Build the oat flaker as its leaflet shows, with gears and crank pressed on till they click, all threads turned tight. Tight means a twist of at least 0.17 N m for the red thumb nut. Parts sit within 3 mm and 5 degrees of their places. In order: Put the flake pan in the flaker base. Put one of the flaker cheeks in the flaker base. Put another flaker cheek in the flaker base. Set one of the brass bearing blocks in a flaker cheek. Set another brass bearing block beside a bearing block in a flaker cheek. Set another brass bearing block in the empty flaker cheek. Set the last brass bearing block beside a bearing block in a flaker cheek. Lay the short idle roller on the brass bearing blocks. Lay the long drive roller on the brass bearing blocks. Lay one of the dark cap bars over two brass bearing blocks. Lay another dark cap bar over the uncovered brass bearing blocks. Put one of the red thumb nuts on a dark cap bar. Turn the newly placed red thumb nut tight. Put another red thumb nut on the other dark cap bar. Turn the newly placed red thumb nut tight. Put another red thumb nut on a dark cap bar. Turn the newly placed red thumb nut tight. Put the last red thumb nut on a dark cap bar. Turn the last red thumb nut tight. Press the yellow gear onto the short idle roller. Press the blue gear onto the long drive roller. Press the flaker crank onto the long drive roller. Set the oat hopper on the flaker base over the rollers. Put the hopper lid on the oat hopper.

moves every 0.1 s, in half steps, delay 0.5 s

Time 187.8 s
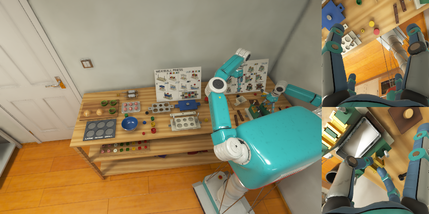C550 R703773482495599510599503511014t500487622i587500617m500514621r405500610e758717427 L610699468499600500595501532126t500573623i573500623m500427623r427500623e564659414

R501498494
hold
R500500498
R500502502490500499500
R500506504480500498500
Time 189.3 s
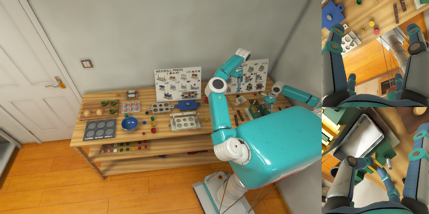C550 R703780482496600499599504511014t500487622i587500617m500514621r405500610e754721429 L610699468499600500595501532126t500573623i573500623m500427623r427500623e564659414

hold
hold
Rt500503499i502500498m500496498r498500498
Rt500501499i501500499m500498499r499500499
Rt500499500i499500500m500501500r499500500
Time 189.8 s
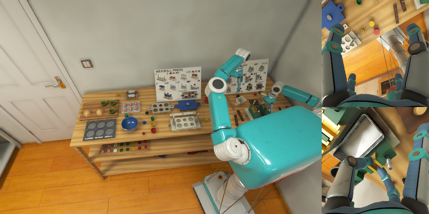C550 R703780482496600499599504511014t500487622i587500617m500514621r405500610e754721429 L610699468499600500595501532126t500573623i573500623m500427623r427500623e564659414

Rt500497500i501500500m500502500
Rt500496500m500504500
Rt500495500m500505500r500500501
Rt500488501i506500495m500510501r499500500
Rt500486502i508500494
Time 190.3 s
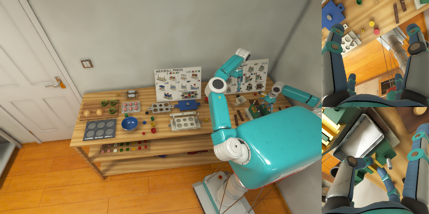C550 R703780482496600499599504511014t500486622i585500617m500514621r405500610e755721429 L610699468499600500595501532126t500573623i573500623m500427623r427500623e564659414

Rt500486502i508500493m500507501
Rt500495501i507500495m500504501r499500499
Rt500501500
Ri503500497
hold
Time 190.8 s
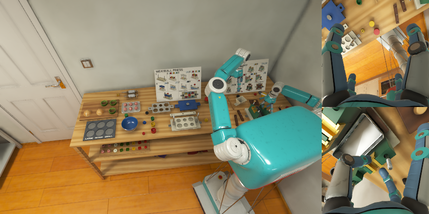C550 R704780482496600499599504511029t500479622i587500616m500521622r405500609e755721429 L610699468499600500595501532126t500573623i573500623m500427623r427500623e564659414

hold
R500496498t500501500
R500488498
R502480498
R502464498
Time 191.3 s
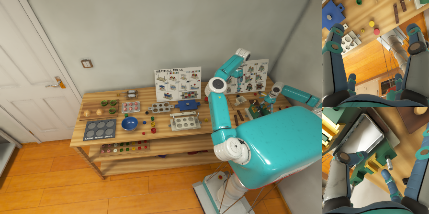C550 R703780482496600499599504511041t500472623i595500610m500526623r404500609e754721429 L610699468499600500595501532126t500573623i573500623m500427623r427500623e564659414

R502452498
R500454500
R500464498
R500480498
hold
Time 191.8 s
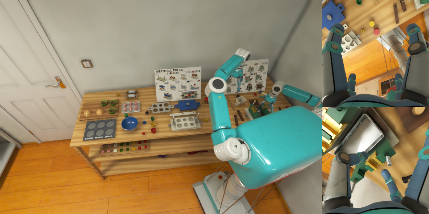C550 R704777482496600499599504511039t500473623i596500608m500526623r404500608e755720429 L610699468499600500595501532126t500573623i573500623m500427623r427500623e564659414

hold
R500480500
R500458500502500498500
R500432498
R500416498500500496500
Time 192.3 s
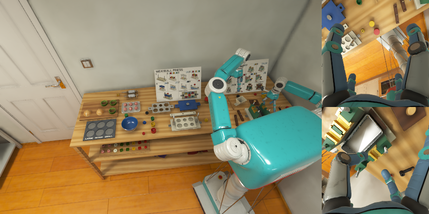C550 R704769482496600499599504511039t500473623i596500608m500526623r404500608e756716430 L610699468499600500595501532126t500573623i573500623m500427623r427500623e564659414

R500422498500500496500
R500442498500500496500
R500466498
hold
hold
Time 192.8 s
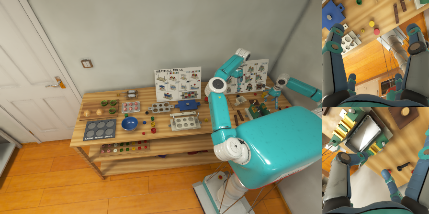C550 R704758482497600500599502511039t500473623i596500608m500526623r404500608e757712431 L610699468499600500595501532126t500573623i573500623m500427623r427500623e564659414

hold
B500500501
B500500507
B499500515
B498500524
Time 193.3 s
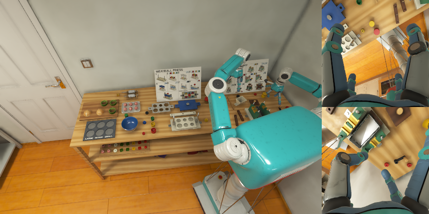C550 R704748482500600500599500511039t500473623i596500608m500526623r404500608e757707434 L610699468499600500595501532126t500573623i573500623m500427623r427500623e564659414

B497501531
R500496498 B496502538
L498498498 B496503545
R498498502 B495504552
B495505559
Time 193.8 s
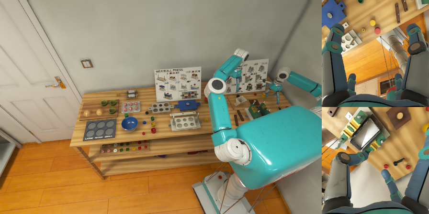C550 R700748484500600500599500514039t500473623i596500608m500526623r404500608e755707436 L606699467499600500594501535126t500573623i573500623m500427623r427500623e563659413

B495507566
R500498500 B494509571
R498498500 L500498500500498500500 B493511577
L500498498 B493513585
B494515591
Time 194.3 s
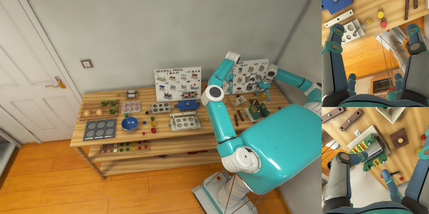C550 R681748491500600500595500530039t500473623i596500608m500526623r404500608e744707452 L591699459500600500587501550126t500573623i573500623m500427623r427500623e557659400

L496498499 B494517596
R496498500 B494519597
B494521596
B494524593
B494527590
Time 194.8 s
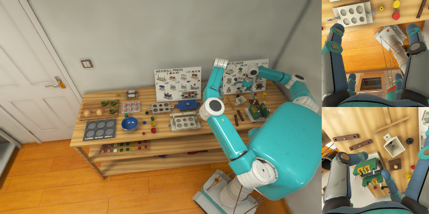C550 R650748496500600500585500552039t500473623i596500608m500526623r404500608e721707473 L571699443499600500571501570126t500573623i573500623m500427623r427500623e552659378

B494529588
B494532582
B493534577
R503498500 B493537572
B494539569
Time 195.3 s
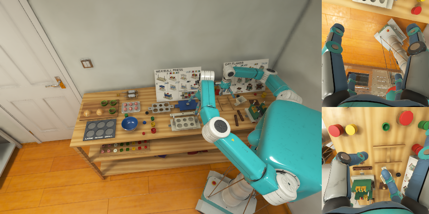C550 R607748492500600500565500576039t500473623i596500608m500526623r404500608e683707492 L549699417500600500546501589126t500573623i573500623m500427623r427500623e551659350

B494542562
B494544549
B494545543
R507498503 B495547535
L500498500 B495549524
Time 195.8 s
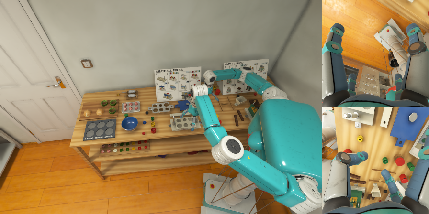C550 R573748479500600500542500591039t500473623i596500608m500526623r404500608e644707499 L537699391500600499520501598126t500573623i573500623m500427623r427500623e557659326

B495551514
L504498504500502500500 B495551510
hold
B498552501
B502552500
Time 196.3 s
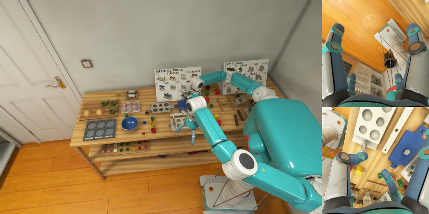C550 R551748465500600500525500597039t500473623i596500608m500526623r404500608e616707498 L531699372500600500503500600126t500573623i573500623m500427623r427500623e564659311

B508553487
R499500503 L495500502 B513552481
B517552480
B521552480
B526551480
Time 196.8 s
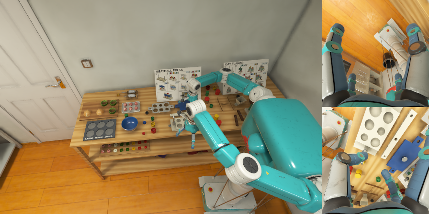C550 R545748461500600500520500598039t500473623i596500608m500526623r404500608e608707497 L530699367500600500498500600126t500573623i573500623m500427623r427500623e566659307

B531551481
B536550482
B540550482
B544549481
B548548481
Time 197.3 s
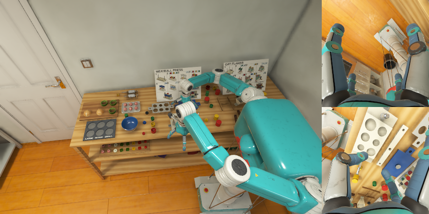C550 R532748459500600500519500598039t500473623i596500608m500526623r404500608e595707496 L518699365500600500497500600126t500573623i573500623m500427623r427500623e556659306

B552547482
B555547483
B558546483
B561545483
B563544483
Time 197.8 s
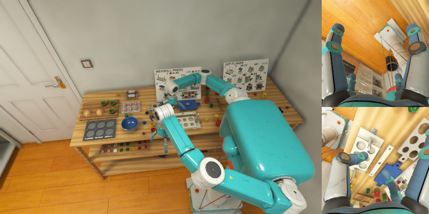C550 R507748457500600500517500598039t500473623i596500608m500526623r404500608e571707495 L494699363500600500496500600126t500573623i573500623m500427623r427500623e535659304

B565543483
B568542484
L503498501 B570541484
B570540484
B571540484
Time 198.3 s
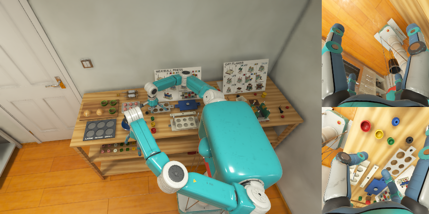C550 R472748454500600500516500599039t500473623i596500608m500526623r404500608e536707493 L460699359500600500494500600126t500573623i573500623m500427623r427500623e503659301

B573539484
B573538484
B573537484
B573536484
R503496501 B573535483
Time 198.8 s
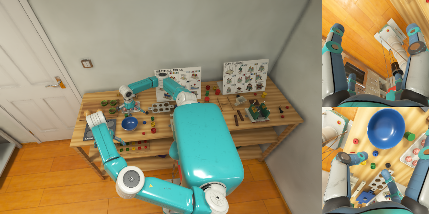C550 R430748449500600500514500599039t500473623i596500608m500526623r404500608e495707489 L421699355500600500492500600126t500573623i573500623m500427623r427500623e466659297

B572534483
B570533484
B569532484
B568531483
B565530483
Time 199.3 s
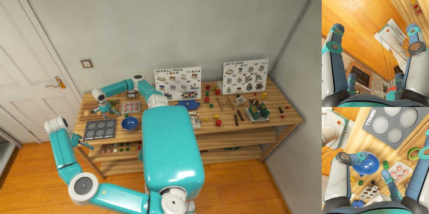C550 R388748443500600500511500599039t500473623i596500608m500526623r404500608e451707485 L380699348500600500490500599126t500573623i573500623m500427623r427500623e426659292

B562529483
L504496501 B560529482
B558528482
R503498501 B555527482
B551526482
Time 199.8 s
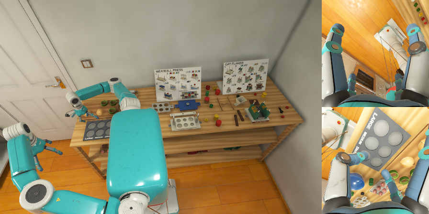C550 R348748437500600500509500600039t500473623i596500608m500526623r404500608e410707480 L342699342500600500488500599126t500573623i573500623m500427623r427500623e389659287

B547526481
B543525481
B539525480
B535524480
B531524480
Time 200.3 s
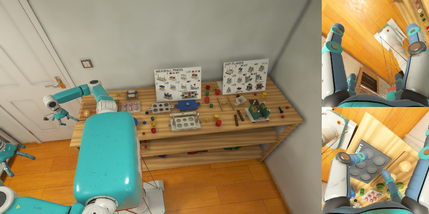C550 R315748431500600500508500600039t500473623i596500608m500526623r404500608e375707474 L311699336500600500486500599126t500573623i573500623m500427623r427500623e358659281

B527524480
B522524479
B517523478
B512523478
B508523478
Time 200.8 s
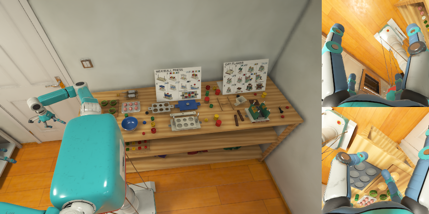C550 R292748427500600500506500600039t500473623i596500608m500526623r404500608e351707471 L290699331500600500485500599126t500573623i573500623m500427623r427500623e336659277

hold
hold
hold
hold
hold
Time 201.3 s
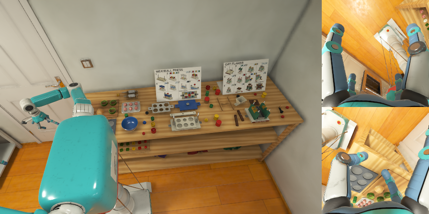C550 R284748425500600500507500600039t500473623i596500608m500526623r404500608e341707469 L281699330500600500485500599126t500573623i573500623m500427623r427500623e326659275

hold
hold
hold
hold
hold
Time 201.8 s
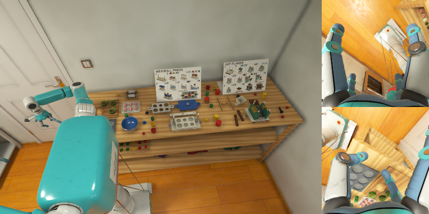C550 R287748429500600500510500599039t500473623i596500608m500526623r404500608e345707470 L281699334500600500488500599126t500573623i573500623m500427623r427500623e323659278

B500500497
B500500487
B500500470
R505496503 B499499453
R506498504 L504496505 B499498443
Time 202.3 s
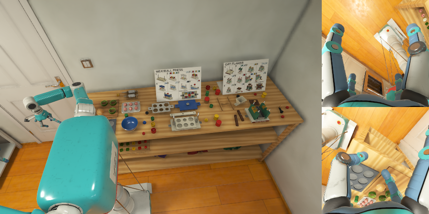C550 R287748429500600500510500599039t500473623i596500608m500526623r404500608e345707470 L281699334500600500488500599126t500573623i573500623m500427623r427500623e323659278

L502498504 B499496438
B500494434
R500498500 B500493435
B500490444
B500488458
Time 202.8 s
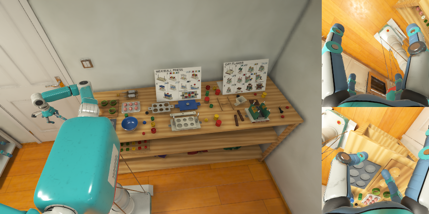C550 R298748438500600500520500598039t500473623i596500608m500526623r404500608e356707473 L282699344500600500498500600126t500573623i573500623m500427623r427500623e319659283

B500486474
R496498498 B501485490
L502496496 B509484504
R503496498 B523484521
R497500503 B538485550
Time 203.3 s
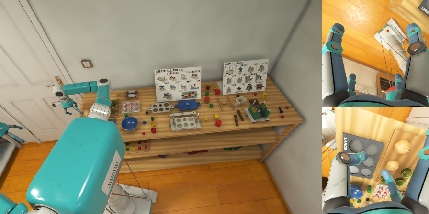C550 R324748456500600500541500591039t500473623i596500608m500526623r404500608e390707477 L287699368500600500521500598126t500573623i573500623m500427623r427500623e310659300

R483502501 L482504500 B549488571
R483500495 B556488581
L500498497 B561490588
B562494585
B559497581
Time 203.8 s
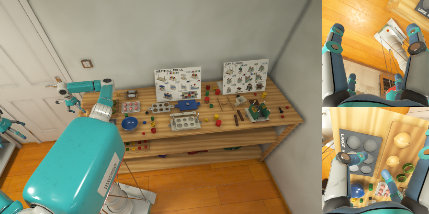C550 R324748459499600500545500589039t500473623i596500608m500526623r404500608e394707477 L285698373499600500524501597126t500573623i573500623m500427623r427500623e304659306

R495498496 B551498576
B540500560
B527502538
R514494503 B512503515
L512494504 B495505501
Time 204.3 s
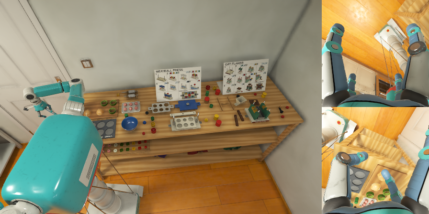C550 R269748448500600500526500597039t500473623i596500608m500526623r404500608e338707480 L248699355500600500504500600126t500573623i573500623m500427623r427500623e283659294

R512494504 L510494505 B480505497
B466505500
B454504504
B446503506
B442503507
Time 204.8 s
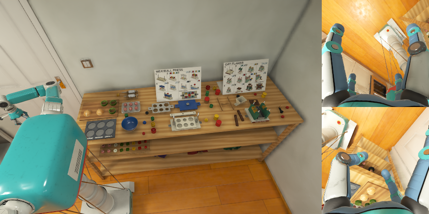C550 R239749434501600500511500599039t500473623i596500608m500526623r404500608e298707475 L232700339501600500490500599126t500573623i573500623m500427623r427500623e274659282

B441503508
R500498500 B444502509
B451501510
B461501510
B473501510
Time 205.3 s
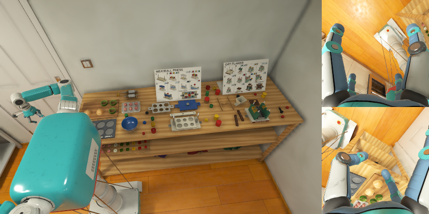C550 R265748438500600500513500599039t500473623i596500608m500526623r404500608e321707478 L256699344500600500491500600126t500573623i573500623m500427623r427500623e293659286

B487501510
hold
hold
hold
hold
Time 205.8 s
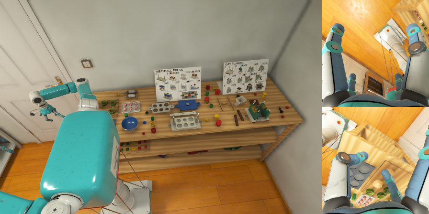C550 R291748441500600500513500599039t500473623i596500608m500526623r404500608e349707481 L282699346500600500492500600126t500573623i573500623m500427623r427500623e320659289

hold
hold
hold
hold
hold
